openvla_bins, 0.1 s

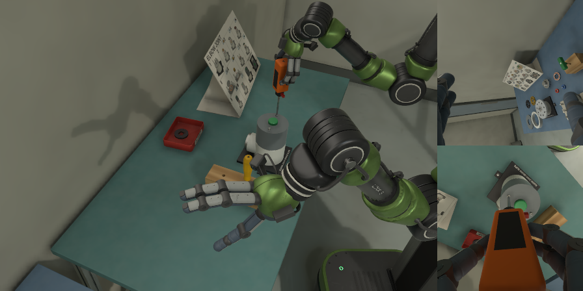R 205 -224 1275, -19 76 62, 33 65 -68, 35, tips 0 -25 144, 12 27 146, -12 27 146. L -17 125 624, -92 39 5, 30 62 72, 126, tips 0 75 145, 12 -74 147, -12 -74 147. Base. Camera 1888, 0 -72 -70

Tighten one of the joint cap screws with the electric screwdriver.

128 128 128 128 128 128 41 128 128 128 128 128 128 128 128 128 128 128 128 128 128 128 255 128 128 128 128 128 128 128 128 128 128 128 128
